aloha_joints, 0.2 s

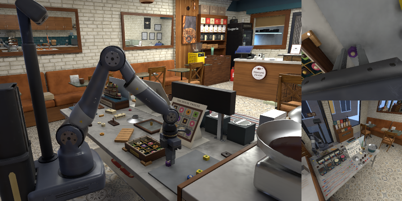R joints 20 37 96 0 47 -23, 459 -143 34, 0 0 -100, 6 -100 0, 27. Torso joints 445. Base. Camera 19 -913 561, 40 88 -26, 91 -42 -3
[0.346, 0.651, 1.668, 0.001, 0.820, -0.408, 0.25, 0.445, 0.000, 0.000, 0.000]

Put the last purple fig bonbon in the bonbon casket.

[0.345, 0.653, 1.666, 0.001, 0.821, -0.407, 0.22, 0.445, 0.000, 0.000, 0.000]
